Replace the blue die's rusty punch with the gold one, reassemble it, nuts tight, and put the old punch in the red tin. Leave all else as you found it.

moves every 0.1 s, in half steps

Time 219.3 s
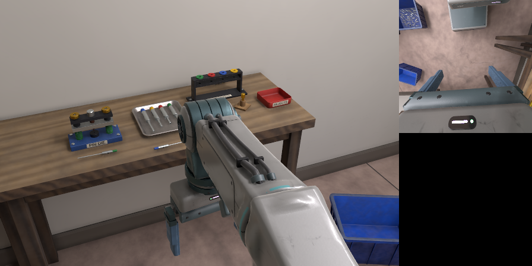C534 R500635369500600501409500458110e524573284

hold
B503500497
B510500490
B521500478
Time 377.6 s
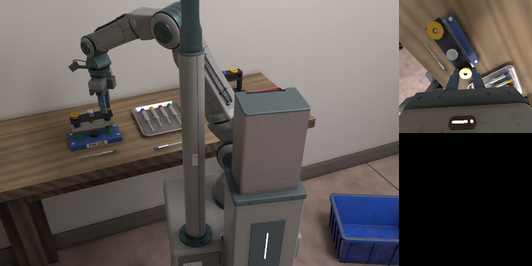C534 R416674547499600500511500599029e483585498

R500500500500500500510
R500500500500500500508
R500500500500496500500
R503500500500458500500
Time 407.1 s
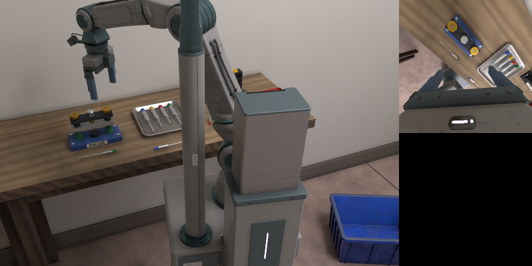C534 R420650537500600500531500595110e493579489

hold
hold
hold
hold
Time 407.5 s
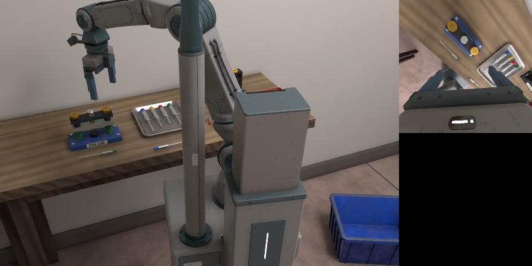C534 R420650537500600500531500595110e493579489

done
